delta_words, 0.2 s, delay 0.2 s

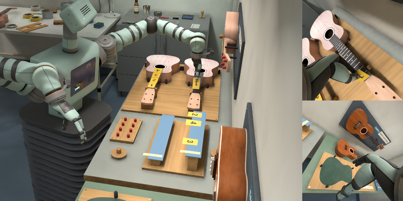R -238 647 931, 0 100 0, 76 0 -65, 81, tips 13 -10 103, 18 89 104, 3 90 105. L 254 802 1675, -11 82 -56, -15 -57 -81, 0, tips 13 -33 104, 14 -42 105, 6 -37 59. Base. Camera 934, 1 49 87, 100 -2 0

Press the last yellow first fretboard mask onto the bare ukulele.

R right 0 L right 2 down 16 near 5 tipaway 8 ccw 6 tipleft 3t501496499i500500499m500500501 B500500500
